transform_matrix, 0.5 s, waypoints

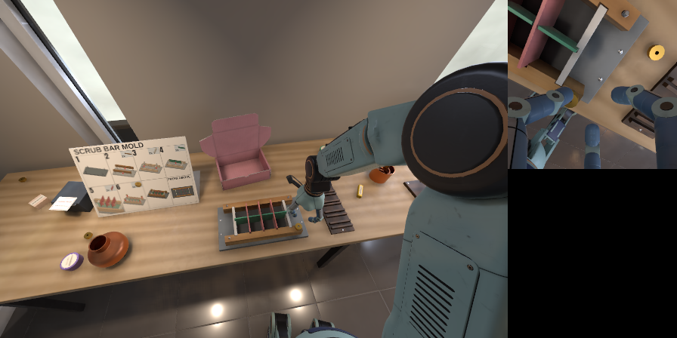R 393 85 116, 0 0 -100, 34 -94 0, 49, tips 0 -33 147, 28 16 146, -28 16 147. Base. Head 8 50. Camera 48 221 746, 64 9 -76, 14 -99 0
matrix: 0.940 0.341 0.000 0.393 0.341 -0.940 -0.001 0.085 -0.001 0.001 -1.000 0.116; gripper: 0.049; thumb: 0.000 -0.033 0.147; index: 0.028 0.016 0.146; middle: -0.028 0.016 0.147
base: 0.000 0.000 0.000
head: 0.141 0.871

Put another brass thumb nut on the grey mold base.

matrix: 0.301 0.954 -0.007 0.498 0.954 -0.301 -0.002 0.052 -0.004 -0.006 -1.000 0.101; middle: -0.029 0.017 0.147
